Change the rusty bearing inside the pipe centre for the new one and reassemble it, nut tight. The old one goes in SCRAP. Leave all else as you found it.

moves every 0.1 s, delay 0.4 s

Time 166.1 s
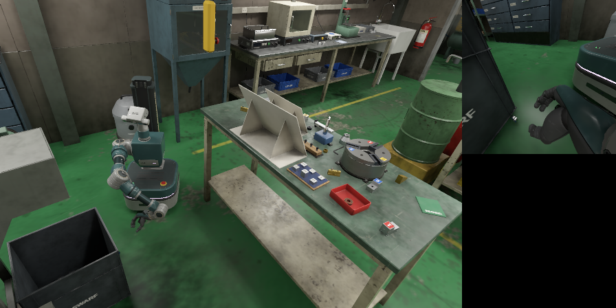C535 R371856540455577454428501570034t515522625i524571625m506572625r490540566l478539560e349776564

R473533487502507498500
R474532487501507498500
R476531488501505498500
R479529489501503499500
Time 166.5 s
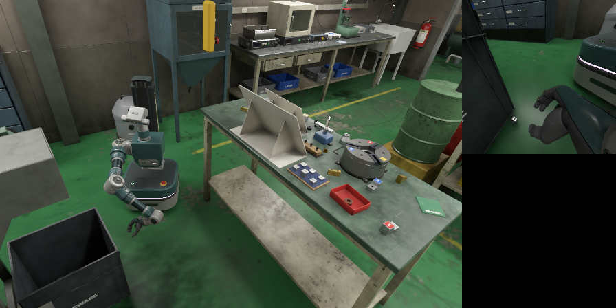C535 R360870535453580461436500577034t515522625i524571625m506572625r490540566l478539560e339792564

R482527490501502499500
R486522492
R489516494
R495509497499500500500e500512505
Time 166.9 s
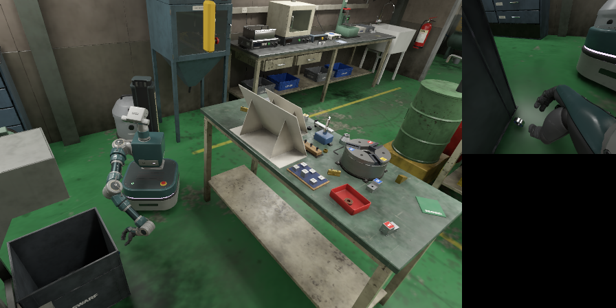C535 R350883530452582467443500582034t515522625i524571625m506572625r490540566l478539560e337801566

R499503499e498509503
hold
hold
hold
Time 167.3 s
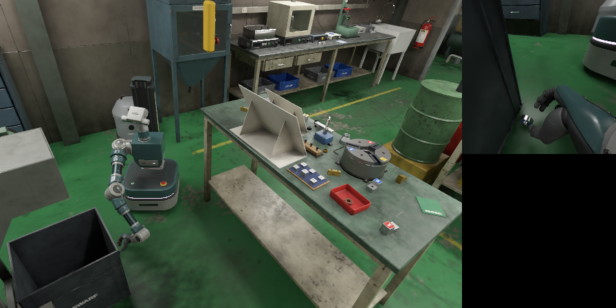C535 R345891527453582468444500583034t515522625i524571625m506572625r490540566l478539560e338807568

hold
R497504499t500503500i500497500m500497500
R494509497t500509498i500496499m500496498r500500499
R493511497t500503500i500498500m500498500r500500499
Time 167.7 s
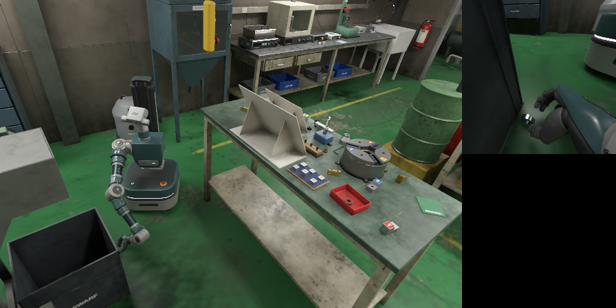C535 R345891527453582468444500583034t515522625i524571625m506572625r490540566l478539560e338808568

R493511497t500510498i500496499m500495499r500500499l500500499
R494511496t500497501i500500501m500500501r500500501l501500500e506514508
R495509496r500500501e507515508
R496506499e504510506
Ri500501500e501506502
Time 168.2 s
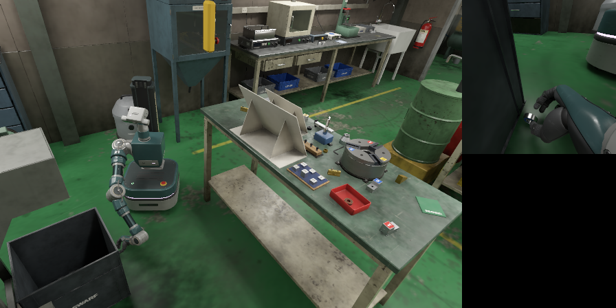C535 R343895525453582468444500583026t515528624i524568625m506568625r490540566l478539559e339811570

hold
hold
hold
hold
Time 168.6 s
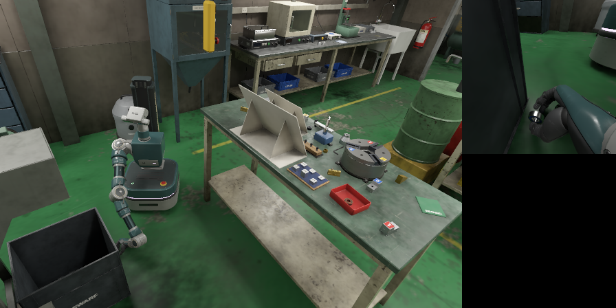C535 R341898524453582468444500583028t515525625i524568626m506568625r490540566l479539559e340815572

hold
hold
hold
hold
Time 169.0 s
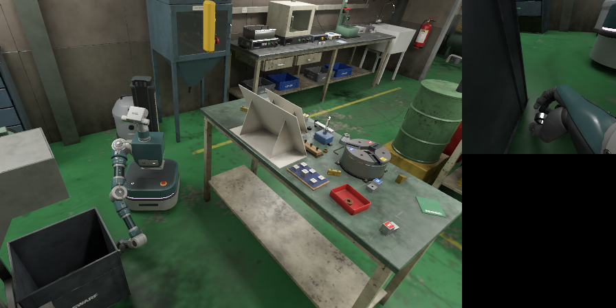C535 R341898524453582468444500583028t515525625i524568626m506568625r490540566l479539559e340815572

hold
hold
hold
hold
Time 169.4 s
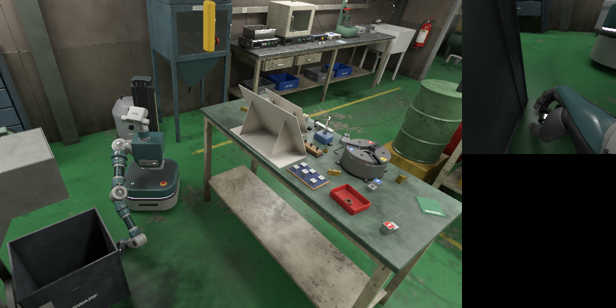C535 R341898524453582468444500583028t515525625i524568626m506568625r490540566l479539559e340815572

hold
hold
hold
hold
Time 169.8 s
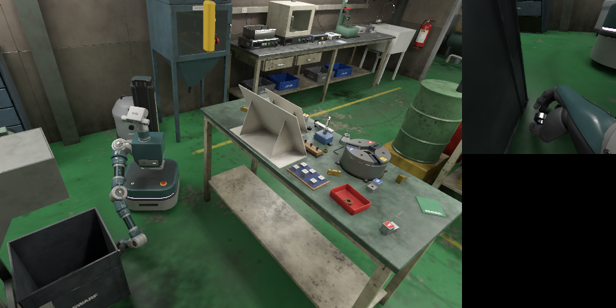C535 R341898524453582468444500583028t515525625i524568626m506568625r490540566l479539559e340815572

hold
hold
hold
hold
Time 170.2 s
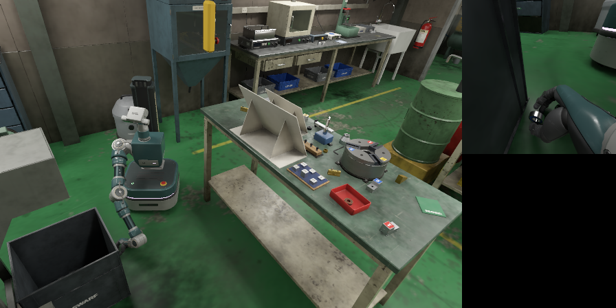C535 R341898524453582468444500583028t515525625i524568626m506568625r490540566l479539559e340815572

hold
hold
Rt500503500i500497500m500498500
Rt500506500i500494500m500495500
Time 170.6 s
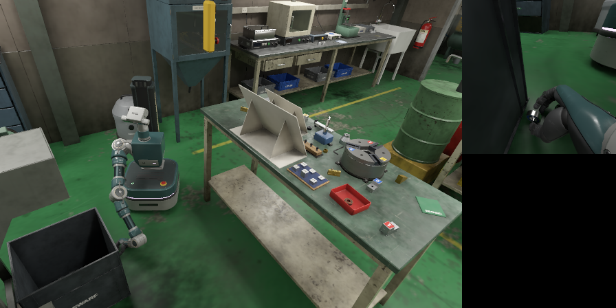C535 R341898524453582468444500583028t515525625i524568626m506568625r490540566l479539559e340815572

Ri500494500m500495500
Rt500505500i500493500m500495500
Rt500505500i500493500m500495500
Rt500505500i500493500m500495500
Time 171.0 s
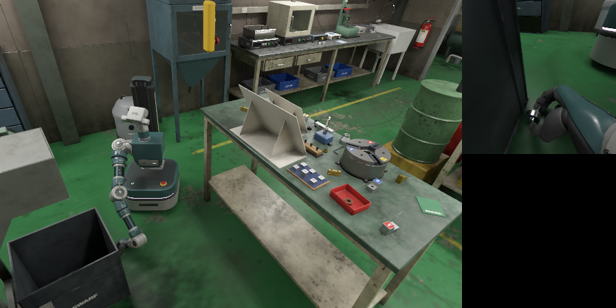C535 R341898524453582468444500583023t515528625i524565626m506566625r490540566l479539559e340815572

Rt499505500i500493500m500494500
Rt499505500i500493500m500494500
Rt500503499i500497499m500498499
Rt501509496i499496497m499497497r500500498l500500499
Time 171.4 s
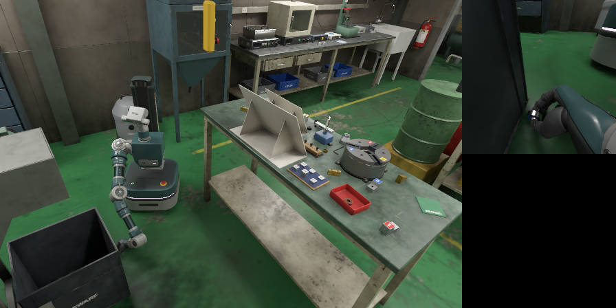C535 R341898524453582468444500583009t516534625i524557626m506559626r490540566l479539559e340815572

R500500500t501516494i498496497m499495496r500500497l500500497
Rt502517494i498495497m499493497r500500497
Rt501512496i499496498m500493497r500500497l501500497
R503493503t500508497r500500497
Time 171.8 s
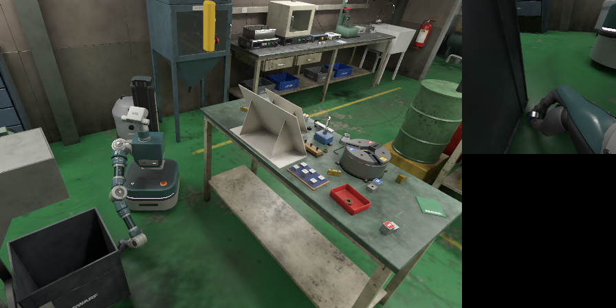C535 R341898524453582468444500583004t515535625i524552626m506557625r490540566l479539559e340815572

R507485506t499507498r500500497l500500498
R509481506r500500497l500500498
R509483507
R506488504r500501497l500501498
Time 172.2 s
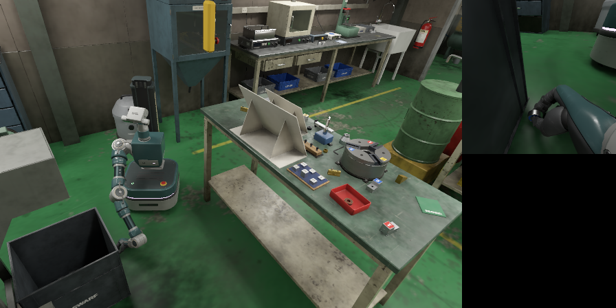C535 R342898525453582468444500583001t517540623i523553625m506558625r490540562l479539556e339815572

hold
hold
R500499501r499501499l500501499
hold
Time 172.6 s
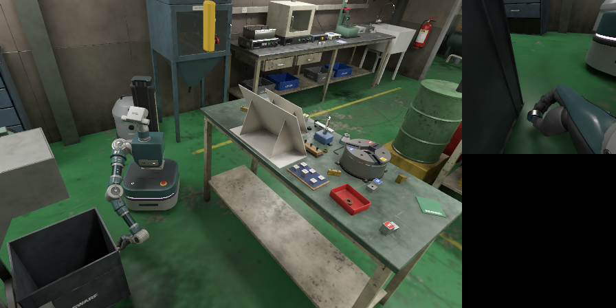C535 R345891527453582467444500583001t516539623i523553625m507557625r490540559l479540553e335810569

hold
Rt498507497r500501499l500501499
hold
hold
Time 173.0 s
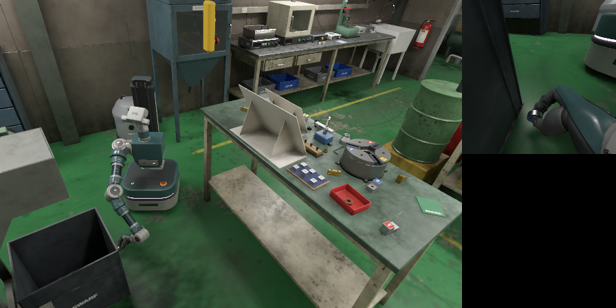C535 R345891527453582468444500583001t516539623i523553625m507557625r490541557l478541552e335810569

R508496505e500503501
R517491512
R526487519502496499500
R532484522504491497500t498508498r500501500
R530488519507481494500t498509497m499492496
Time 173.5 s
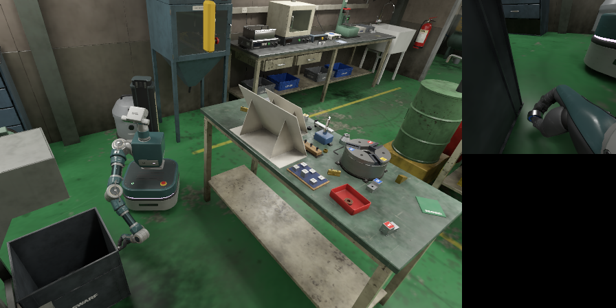C535 R345890527453582468444500583001t516539623i523552625m507557625r490542556l478542551e335810569

R522495511510470492500t498511497i499495498m499491496
R516499506513463490500t499512496i499494498
R515501504515460488500m499491495
R516501503515460488500m499490495
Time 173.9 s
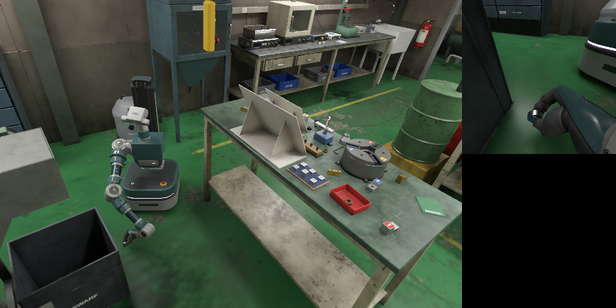C535 R358885536461586466432498573001t516539623i523552625m506557625r490543556l478542551e334807567

R516501502515459488500t498512496
R516501502515459488500t498510496m500491495
R517501501515459488500t498511496
R517502501515459488500t498509497i499495498m500492496
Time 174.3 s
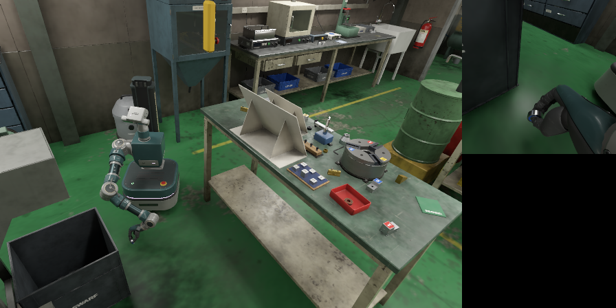C535 R365885539490595470405500532000t516539623i524553625m506557625r490543556l478542551e327800565

R517503500515459488500t498511496i498494498m500491496
R516503500513463489500t498512495i498494497
R514504500511468490500
R510511501508478493500t498512496m499490495
